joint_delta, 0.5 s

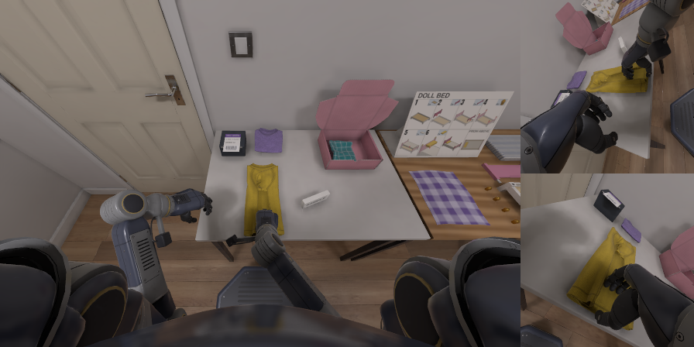R joints 10 -21 -51 103 -43 -60 46, 317 -6 796, 3 0 -100, 100 -1 3, 48, tips 14 15 124, 21 78 126, 4 78 125, -13 78 122, -27 81 110. L joints -4 -8 27 125 40 -102 -59, 320 199 912, 0 0 -100, -64 77 0, 30, tips 15 -24 124, 21 -69 125, 4 -70 125, -13 -69 121, -28 -72 110. Torso joints 637. Base. Head 0 56. Camera 101 1 1486, 56 0 -83, 0 -100 0

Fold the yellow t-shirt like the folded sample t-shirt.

R502504500493501503502471t502525495i500487498m500494499r500495500l500494500 L500501500500500499501501t500500500i500501500m500501500r500500500l500501500 B500500500
